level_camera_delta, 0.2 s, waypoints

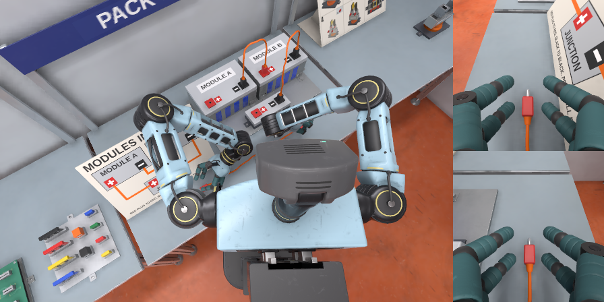R 259 930 515, 66 61 43, 54 0 -84, 33, tips 19 -24 131, 19 25 131, -19 24 131, -19 -24 131. L -139 932 258, -66 62 -43, -55 0 84, 33, tips 19 24 131, 19 -24 131, -19 -25 132, -19 25 131. Base. Camera 1012, -5 92 38, 100 6 0

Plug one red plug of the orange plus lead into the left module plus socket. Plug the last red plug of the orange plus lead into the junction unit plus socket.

R502500499500500500501t500500500i500500500m500499500r500500500 L501500500i500500500m500500500r500500500 B500500500
